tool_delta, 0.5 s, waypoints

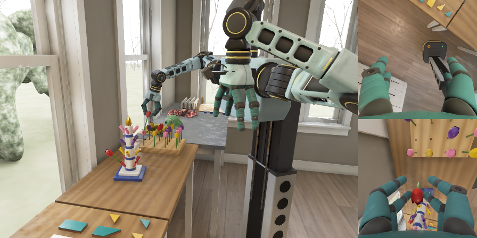R -166 338 1370, -25 97 2, 94 25 -23, 40, tips 19 -28 131, 19 28 131, -19 18 132, -19 -19 132. L 141 155 592, 0 100 0, -30 0 96, 112, tips 19 66 131, 19 -66 131, -19 -66 131, -19 66 131. Base. Camera 604, 0 26 97, 100 -1 0

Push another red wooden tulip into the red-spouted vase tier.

R398574547520473505501t500500499i500500500m500485495r500514495 L500500500500500500500 B500500500
